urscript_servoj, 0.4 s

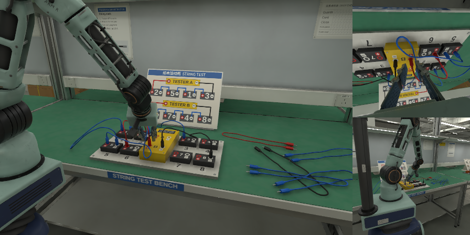R joints 77 19 24 129 50 35 -118, 384 -243 956, 53 21 -82, -37 93 -1, 28. Torso joints 351. Base. Camera -314 -651 1357, 86 36 -37, 38 -92 -1
servoj([1.3464, 0.3295, 0.4166, 2.2488, 0.8652, 0.6172, -2.0672])
rq_move(203)
set_torso([0.351])
set_base([0.000, 0.000, 0.0000])

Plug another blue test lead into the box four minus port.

servoj([1.1602, 0.0627, 0.3513, 2.2081, 0.4744, 0.6975, -1.2913])
set_base([0.000, 0.000, -0.0004])
